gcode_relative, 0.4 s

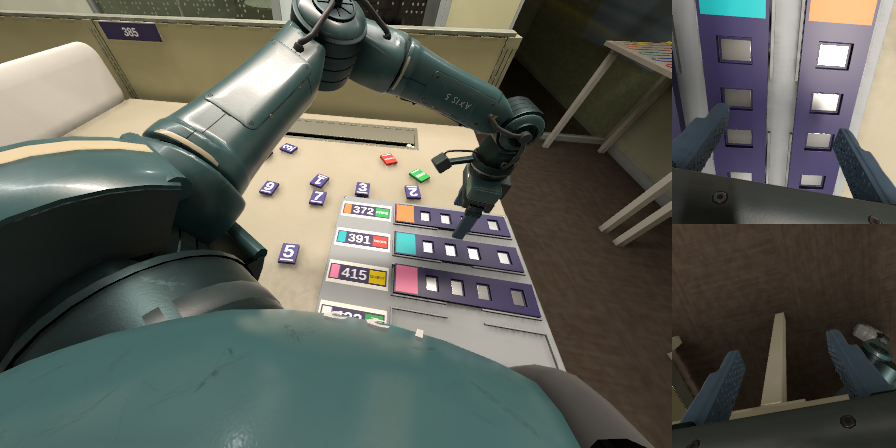R 551 -296 111, 0 -1 -100, -85 -53 0, 72. L 528 88 76, 1 1 -100, 92 38 1, 91. Base. Head 42 49. Camera 87 52 461, 48 44 -76, 67 -74 0

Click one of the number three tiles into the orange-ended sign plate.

T2 G91 G1 X-63.5 Y-30.1 Z0.7 A-0.1 B-0.1 C-15.0 S109.7
